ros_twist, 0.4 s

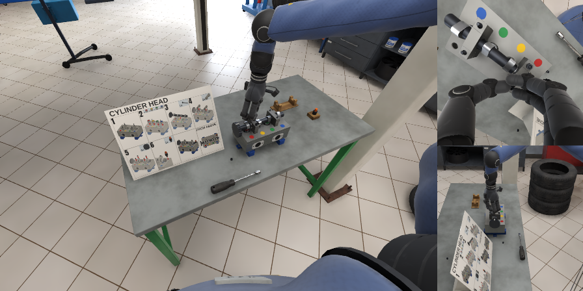R 746 -301 976, 0 0 -100, -74 67 0, 0, tips 0 -10 159, 15 2 157, -15 15 162. Base. Head -12 49. Camera 134 -23 1540, 64 -13 -76, -21 -98 0

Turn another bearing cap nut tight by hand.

twist: {linear: {x: -0.011, y: 0.013, z: 0.000}, angular: {x: 0.00, y: 0.02, z: -1.80}}
gripper: {position: 0.001}
thumb: {thumb_x: 0.000, thumb_y: 0.000, thumb_z: 0.000}
index: {index_x: 0.000, index_y: 0.000, index_z: 0.000}
middle: {middle_x: 0.000, middle_y: 0.000, middle_z: 0.000}
cmd_vel: {linear: {x: 0.000, y: 0.000}, angular: {z: 0.000}}
head: {pan: 0.00, tilt: 0.00}
